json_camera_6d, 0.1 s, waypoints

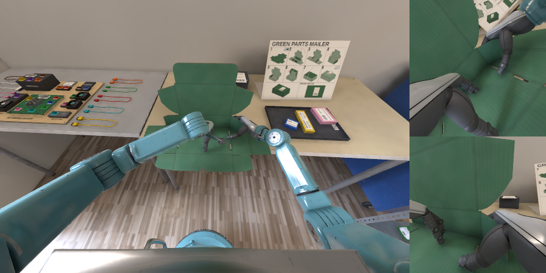R 119 -34 658, -73 29 61, 1 -90 44, 68, tips 21 6 125, 21 89 125, 4 89 125. L 14 16 620, 3 64 77, -21 76 -62, 91, tips 15 5 124, 21 -98 127, 4 -104 125. Base. Head 0 52. Camera 1317, 0 -62 -79
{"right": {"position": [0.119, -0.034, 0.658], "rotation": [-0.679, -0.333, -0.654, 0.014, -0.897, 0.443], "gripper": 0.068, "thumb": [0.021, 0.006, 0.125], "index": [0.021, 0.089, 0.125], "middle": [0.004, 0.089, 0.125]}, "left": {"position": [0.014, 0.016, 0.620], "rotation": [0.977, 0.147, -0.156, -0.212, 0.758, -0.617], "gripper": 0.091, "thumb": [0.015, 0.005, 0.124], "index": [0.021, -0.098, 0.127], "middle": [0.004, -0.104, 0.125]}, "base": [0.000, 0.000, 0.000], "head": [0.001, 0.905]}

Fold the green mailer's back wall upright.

{"right": {"position": [0.115, -0.025, 0.665], "rotation": [-0.683, -0.330, -0.652, 0.013, -0.897, 0.442], "gripper": 0.066, "thumb": [0.015, 0.006, 0.125], "index": [0.021, 0.087, 0.126], "middle": [0.004, 0.089, 0.125]}, "left": {"position": [0.033, 0.053, 0.563], "rotation": [0.960, 0.212, -0.185, -0.272, 0.865, -0.422], "gripper": 0.073, "thumb": [0.015, -0.003, 0.125], "index": [0.021, -0.092, 0.125], "middle": [0.004, -0.088, 0.126]}, "base": [0.000, 0.000, 0.000], "head": [-0.002, 0.905]}
